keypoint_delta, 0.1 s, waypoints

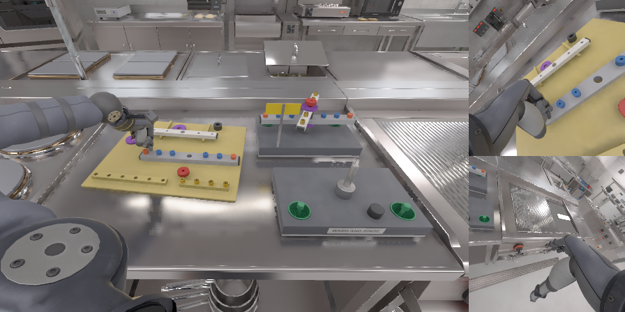R 516 150 3, 0 100 0, 66 0 75, 96, tips 15 -12 123, 21 106 124, 4 106 125, -13 107 122, -28 104 102. L -274 449 588, 0 100 0, -14 0 -99, 0, tips 21 -44 80, 17 -48 124, 6 -44 75, -10 -40 66, -23 -38 59. Base. Head 41 39. Camera 501, 0 64 77, 100 0 0

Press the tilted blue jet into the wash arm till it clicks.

R500500500 L499520494500500501501500501t501499501i500500500m500500500r500500501l500499501 B500500500 E498500
